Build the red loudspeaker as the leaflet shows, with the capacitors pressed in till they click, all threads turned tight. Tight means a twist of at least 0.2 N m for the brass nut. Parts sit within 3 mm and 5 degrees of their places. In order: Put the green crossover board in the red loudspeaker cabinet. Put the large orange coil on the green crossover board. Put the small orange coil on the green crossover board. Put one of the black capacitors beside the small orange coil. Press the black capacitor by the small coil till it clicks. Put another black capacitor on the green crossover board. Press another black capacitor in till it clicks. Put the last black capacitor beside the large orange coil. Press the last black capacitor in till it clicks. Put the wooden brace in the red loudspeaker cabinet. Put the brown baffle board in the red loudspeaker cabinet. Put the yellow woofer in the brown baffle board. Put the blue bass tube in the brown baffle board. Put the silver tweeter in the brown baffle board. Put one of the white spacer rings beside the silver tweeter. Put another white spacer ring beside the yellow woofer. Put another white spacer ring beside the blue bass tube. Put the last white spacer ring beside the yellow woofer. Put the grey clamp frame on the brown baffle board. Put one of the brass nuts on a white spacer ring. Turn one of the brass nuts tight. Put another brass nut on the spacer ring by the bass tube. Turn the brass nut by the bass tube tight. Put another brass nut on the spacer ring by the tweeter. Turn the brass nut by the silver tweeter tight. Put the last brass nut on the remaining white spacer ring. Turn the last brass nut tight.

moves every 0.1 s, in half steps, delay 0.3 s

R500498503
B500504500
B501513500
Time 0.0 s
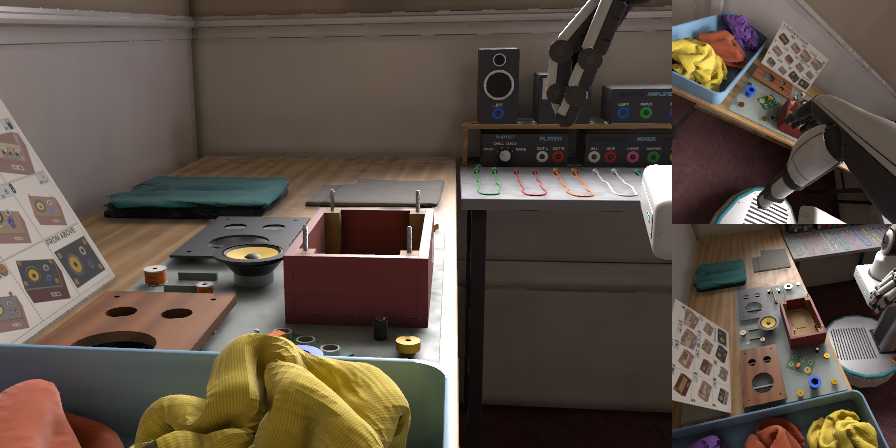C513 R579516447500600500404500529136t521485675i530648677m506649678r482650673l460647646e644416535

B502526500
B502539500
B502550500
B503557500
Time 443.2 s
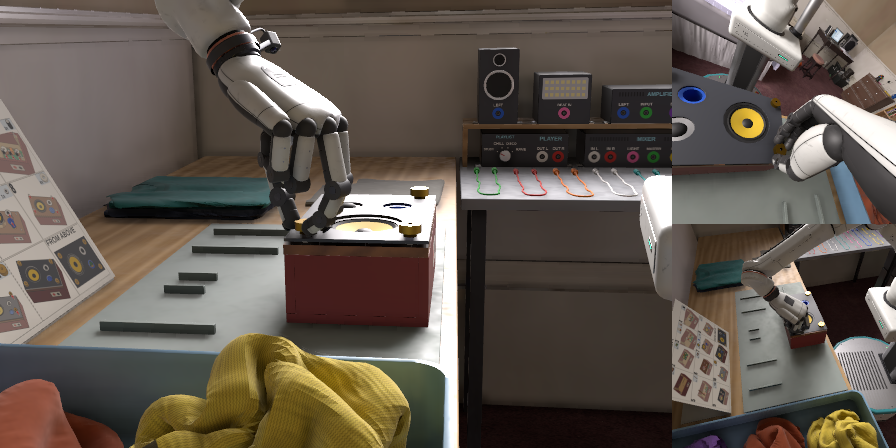C513 R491550489499600500582500443017t521548676i534586678m509585678r486561579l469560572e555443488

R502496501500456500500t500498500i500502500m500502500
R503498500500418500500t500498500i500503500m500503500
R502500497502398501500
R502500497503394500500r500499501l500499501
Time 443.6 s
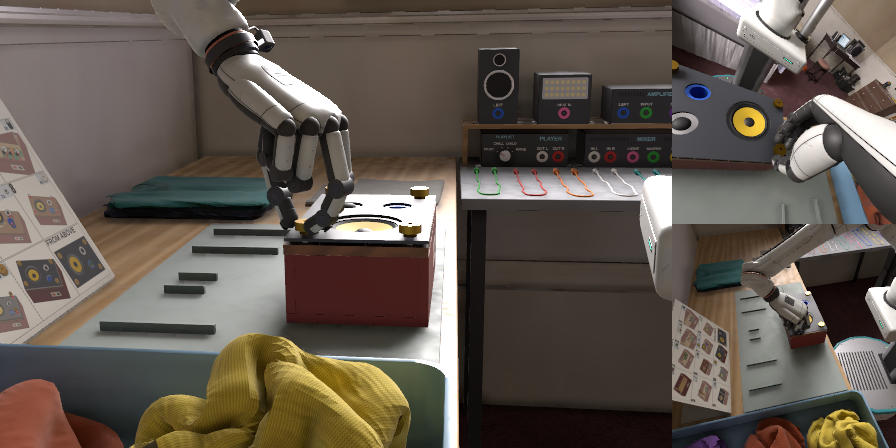C513 R491550489498600499594501466022t521545676i534588678m509589678r486561579l469560572e554444486

R502498497503392500500t500499500m500501500r500498506l501498505
R504498498503394500500i499500500r500498505l502496506
R506496499503394500500t500498501r500498509l500499506
R506498499503394500500l500499503
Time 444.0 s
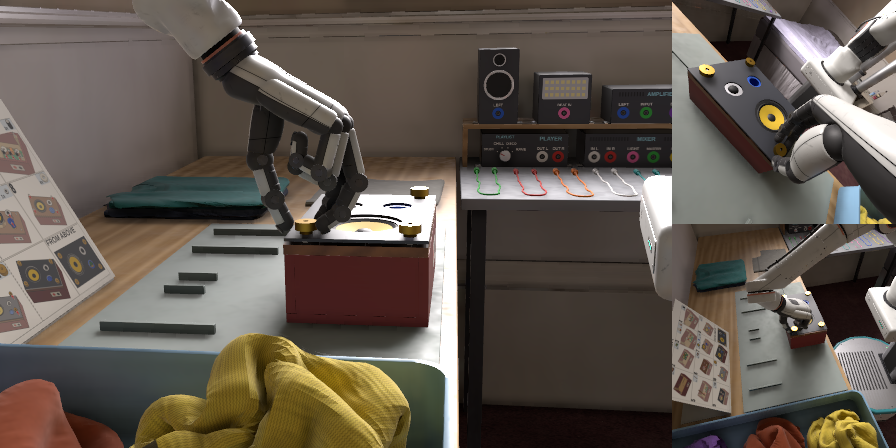C513 R491550488498600498594502535024t521544676i534590678m509590678r486559581l469559574e556440475

R503498500503394500500r500499506l500500502
R503498500503392500500l501500502
R506496499502394501500r500500503l501500502
R507496500500394503500r500500503l500500502
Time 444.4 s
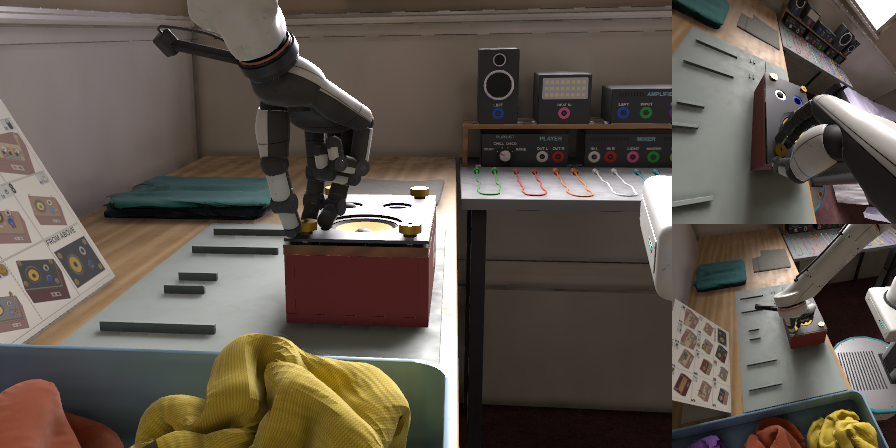C513 R491550488500600499540501592027t521542677i533590678m509590678r486557590l469557580e569429469

R504496501500396503500l500500502
R504498501500398503500l500500502
R506498502500402503500
R507498500499406502500l501499501
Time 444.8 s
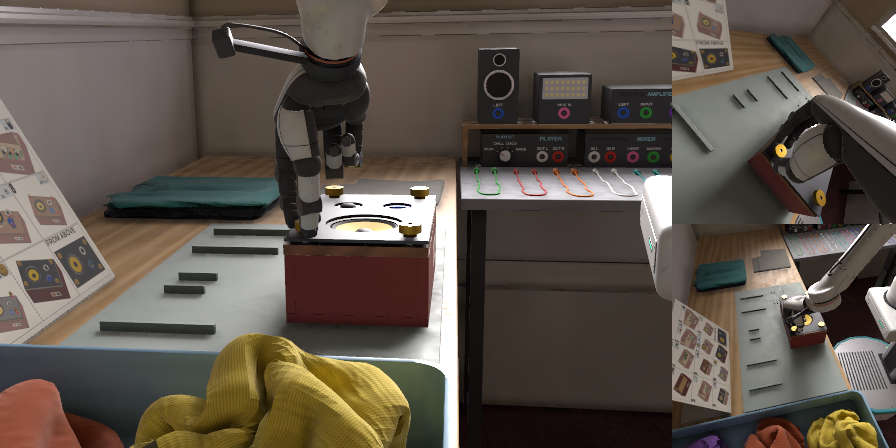C513 R491549488501600499462501592027t521542677i533590678m509590678r486557594l469557582e587418471

R507498500499426502500l501499501
R504498501498464503500
hold
R502498501499500502500
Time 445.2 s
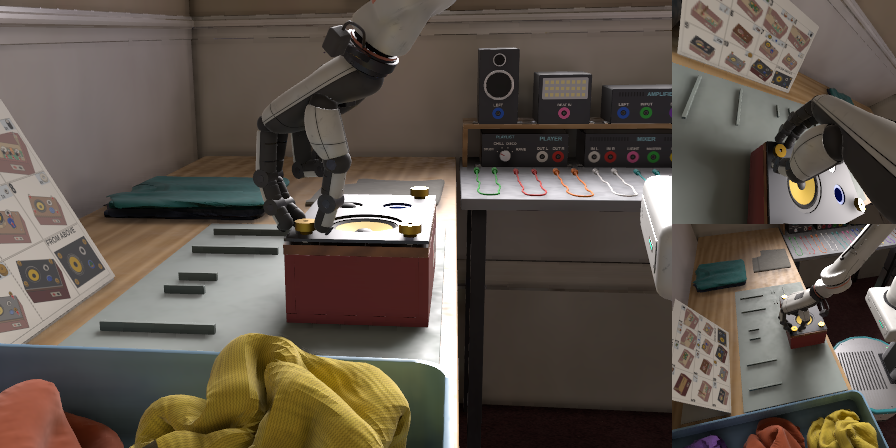C513 R492549488501600501412500548027t521542677i533590678m509590678r486557594l470556584e598414477

hold
Rt500506500i500495500m500495500
R503500500500504500500
R503502500
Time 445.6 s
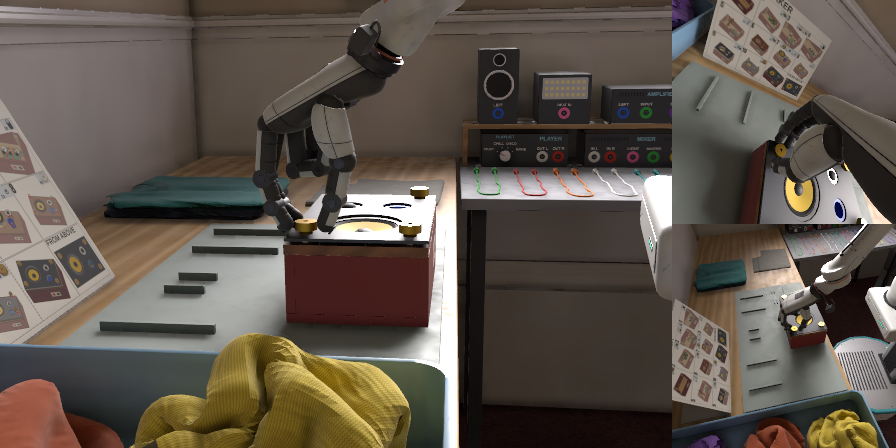C513 R492549488500600500410500544027t521542677i533590678m509590678r486557594l470556584e599413477

R502502501500504500500t501507498i500498499m500498499r500500498
R502500501500506500500t502515495i499494498m500494497r500500496l500501497
R502500501500510500500t502519493i499492497m500492496r500500496l501500496
R502500501500528500500t502518494r500500496l501501496
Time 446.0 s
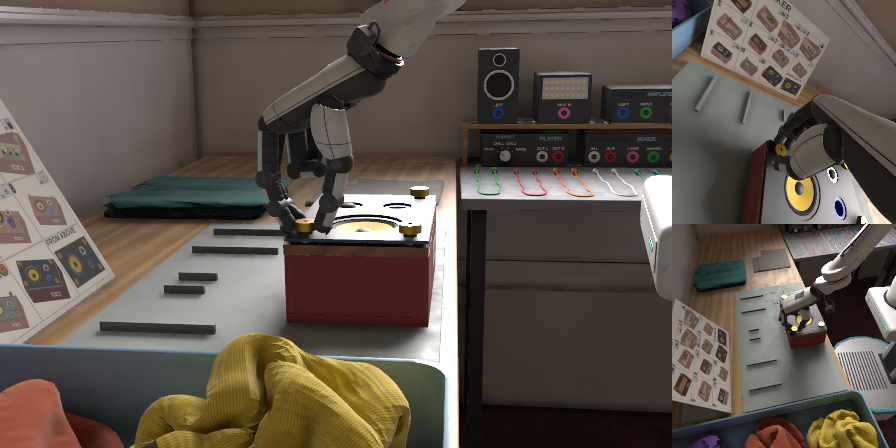C513 R492550488500600500411500546019t521546677i534586678m509587678r486557594l470556584e599413477

R500498500500560500500t502520493i498491497m500491496r500500496l501501496
R500498500500584500500t503523492i498490496m500491496r500500496
R500498500501594498500t504524492i497489496m499490496r500501496l500501497
R499498502501600498500r500501496l500501497
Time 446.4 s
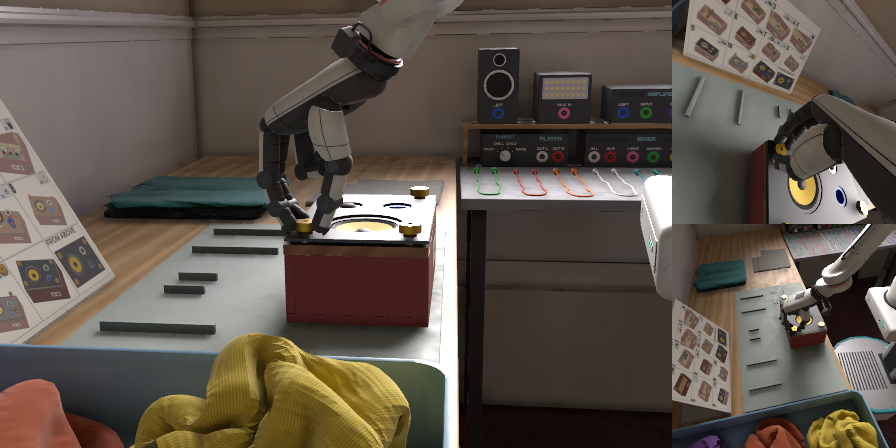C513 R492550488499600499425500567015t520548676i534585677m509586677r486557588l470557579e596414475

R499498502501602498500r499501496l500501497
R499498502500606497500i498490497r499501496l500501497
R500498503500606497500t504523492m500492497l500501497
R500498503498604499500r500502498
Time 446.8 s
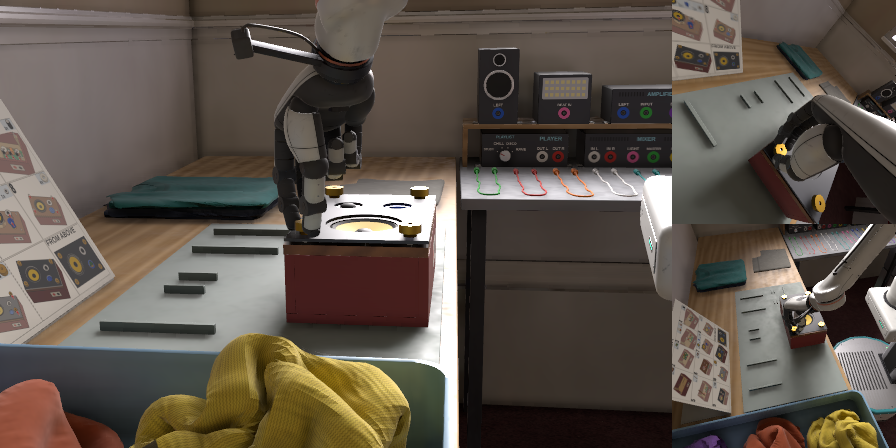C513 R492550487499600500490500599015t520548676i533585677m508585677r486558583l470558575e581421469

R500498503498606499500t504521493i498491497m500493497r500502498
R500498503498608499500t504520493l500500499
R502498504498606499500t504519494r499502499
R502498504497606500500m501493497
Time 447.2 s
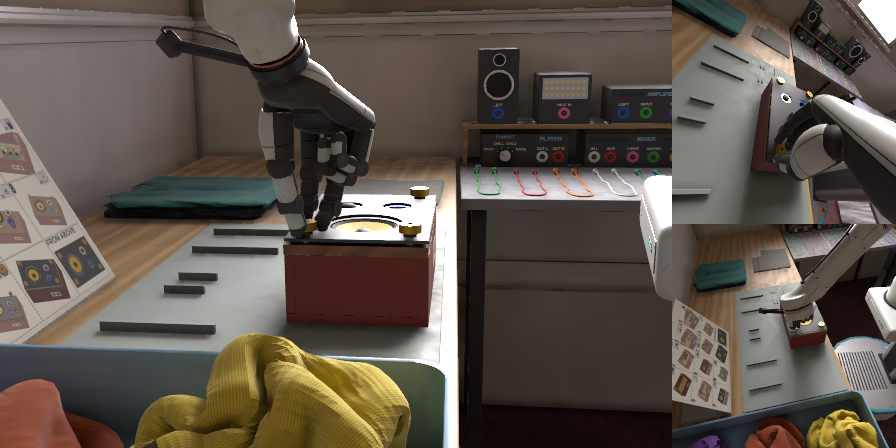C513 R491550488499600500565501576015t520549676i533585677m508585677r486559580l469559573e564433470

R502498504497606500500
R502498504496604499500t503518494
R502498504496606502500i499491497
R504498505496598502500
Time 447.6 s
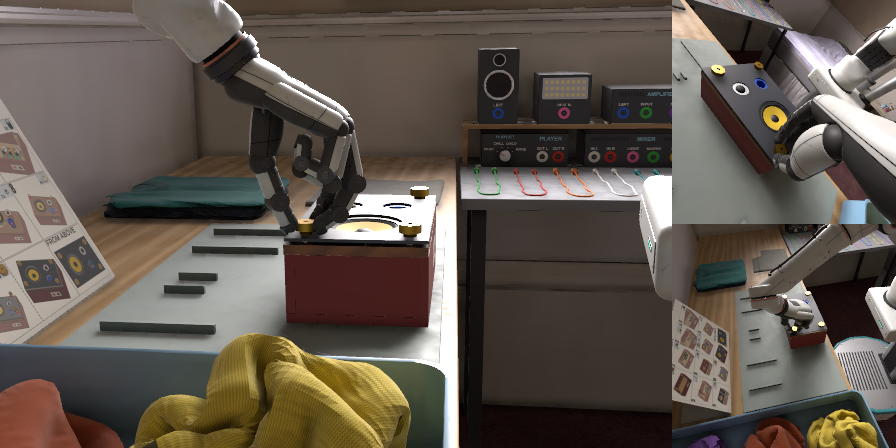C513 R491550488499600501600501506015t521549676i533586677m509585677r485561579l469559572e554443478

R502496504496560502500
R503496502496522502500
hold
hold
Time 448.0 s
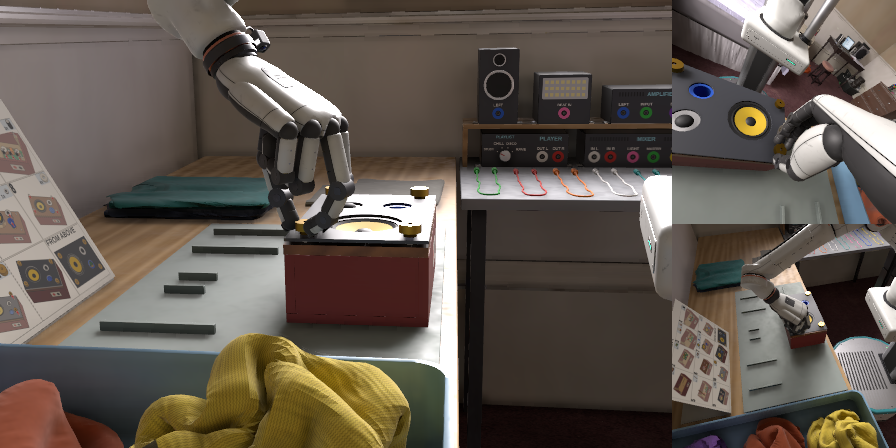C513 R491550489499600501582501443015t520549676i534585677m509586677r485561579l469559572e555443488

R502496501500498500500t502509498i499496499m500496499
R502496501500496500500t500499500i500499500m500499500
R502494501500492500500i500501500m500501500
R502494501499482502500t500499500i500502500m500502500
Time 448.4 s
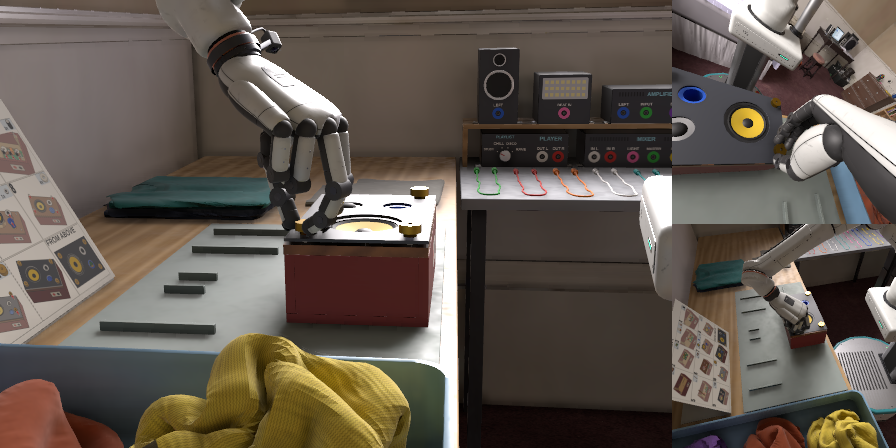C513 R491550489499600500582501443015t520549676i534585677m509586677r485561579l469559572e555443488

R502496501499446502500t500499500i500502500m500502500
R503498500502412501500t500498500i500502500m500502500
R501500496503398500500m500501499
R502500497503394500500
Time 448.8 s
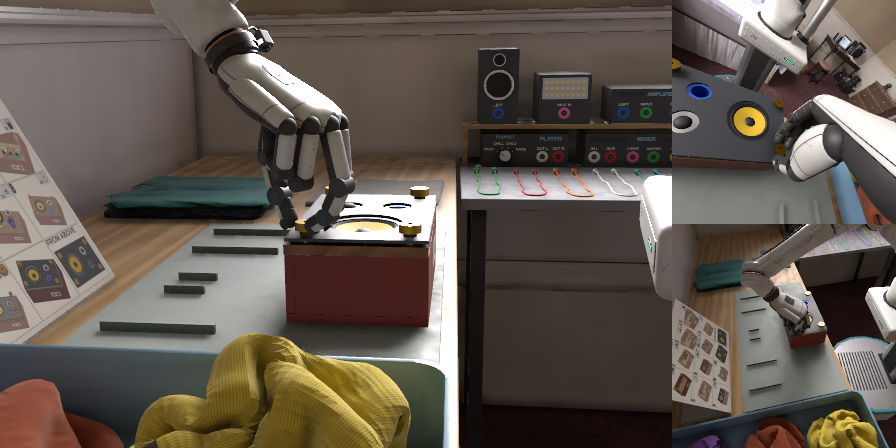C513 R491550489498600499592501461021t520546676i535588678m509589678r485561579l469559572e554444486

R504498498503394500500m500499500
R504498498503394500500t501499500m500499500r500499502l500499502
R504498498503394500500i499500500m500500501r501500504
R504498498503394500500t501498500i499501500r501499506l501497507
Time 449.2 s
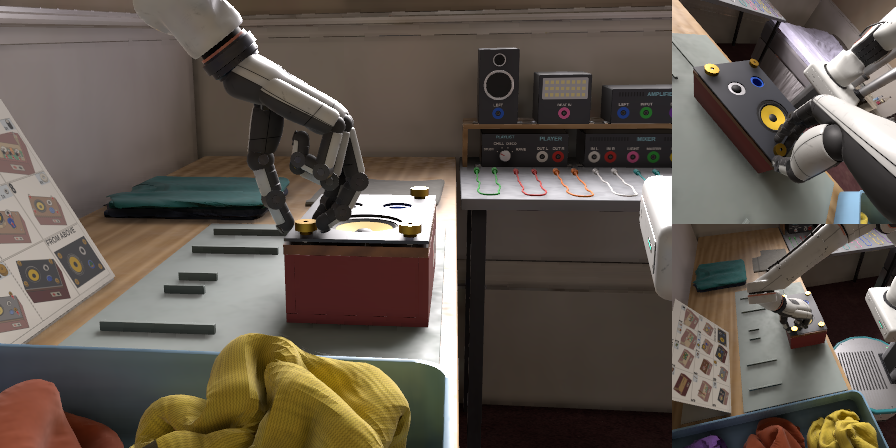C513 R491550488498600498592502538023t520545676i535589678m509590677r485561579l469559572e557439475

R504496501504394501500m500501500r501499504l500499505
R504498501503394502500m500501500r500495506l501497505
R506498499502394501500r500497506l502498504
R506498499502396501500r500497505l502498504
